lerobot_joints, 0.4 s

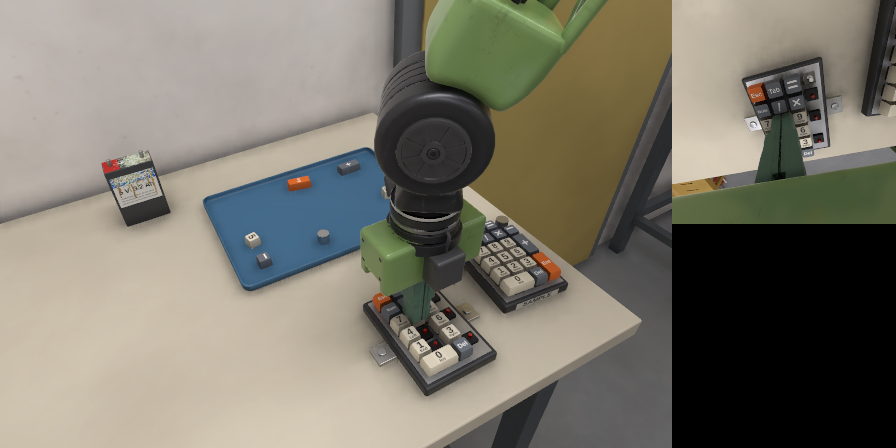R joints -8 30 123 0 27 54, 686 93 25, 0 0 -100, -72 -69 0, 0. Torso joints 550. Base. Camera 655 434 452, 24 -72 -65, -96 -28 -5
{"j1.pos": -8.4, "j2.pos": 29.8, "j3.pos": 123.4, "j4.pos": 0.5, "j5.pos": 26.8, "j6.pos": 54.4, "grip.pos": 0, "t1.pos": 550.4, "forward.pos": 0.0, "left.pos": 0.0, "turn_left.pos": 0.0}

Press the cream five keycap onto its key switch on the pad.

{"j1.pos": -6.9, "j2.pos": 30.2, "j3.pos": 118.7, "j4.pos": 0.3, "j5.pos": 31.0, "j6.pos": 64.2, "grip.pos": 25, "t1.pos": 550.3, "forward.pos": 0.1, "left.pos": 0.0, "turn_left.pos": 0.0}
